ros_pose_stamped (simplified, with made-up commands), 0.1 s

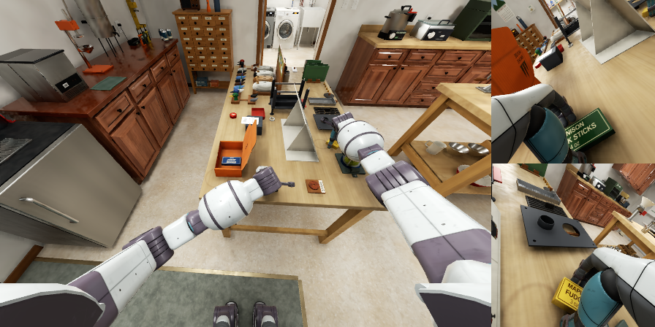R 890 -559 820, -1 0 -100, 66 -75 0, 59, tips 21 19 153, 29 99 155, 6 98 154. L 569 -89 823, 1 1 -100, -100 -7 -1, 60, tips 21 -18 153, 30 -99 155, 6 -98 155. Base. Head 0 50. Camera 119 0 1534, 64 0 -77, 0 -100 0
right_pose: {position: {x: 0.8897, y: -0.5588, z: 0.8203}, orientation: {x: -0.937, y: -0.350, z: 0.003, w: 0.000}}
right_gripper: {position: 0.0591}
right_thumb: {thumb_x: 0.0209, thumb_y: 0.0186, thumb_z: 0.1534}
right_index: {index_x: 0.0293, index_y: 0.0986, index_z: 0.1545}
right_middle: {middle_x: 0.0057, middle_y: 0.0977, middle_z: 0.1544}
left_pose: {position: {x: 0.5688, y: -0.0888, z: 0.8228}, orientation: {x: -0.732, y: 0.681, z: 0.000, w: 0.005}}
left_gripper: {position: 0.0597}
left_thumb: {thumb_x: 0.0214, thumb_y: -0.0181, thumb_z: 0.1530}
left_index: {index_x: 0.0298, index_y: -0.0985, index_z: 0.1548}
left_middle: {middle_x: 0.0062, middle_y: -0.0978, middle_z: 0.1547}
base: {forward: 0.0000, left: 0.0000, turn_left: 0.000}
head: {pan: -0.001, tilt: 0.872}

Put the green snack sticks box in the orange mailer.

right_pose: {position: {x: 0.8899, y: -0.5589, z: 0.8191}, orientation: {x: -0.937, y: -0.350, z: 0.003, w: 0.001}}
right_gripper: {position: 0.0516}
right_thumb: {thumb_x: 0.0209, thumb_y: 0.0216, thumb_z: 0.1535}
right_index: {index_x: 0.0293, index_y: 0.0940, index_z: 0.1545}
right_middle: {middle_x: 0.0057, middle_y: 0.0927, middle_z: 0.1544}
left_pose: {position: {x: 0.5693, y: -0.0890, z: 0.8229}, orientation: {x: -0.732, y: 0.681, z: 0.000, w: 0.005}}
left_gripper: {position: 0.0523}
left_thumb: {thumb_x: 0.0214, thumb_y: -0.0217, thumb_z: 0.1530}
left_index: {index_x: 0.0298, index_y: -0.0936, index_z: 0.1548}
left_middle: {middle_x: 0.0062, middle_y: -0.0928, middle_z: 0.1547}
base: {forward: 0.0000, left: -0.0001, turn_left: 0.000}
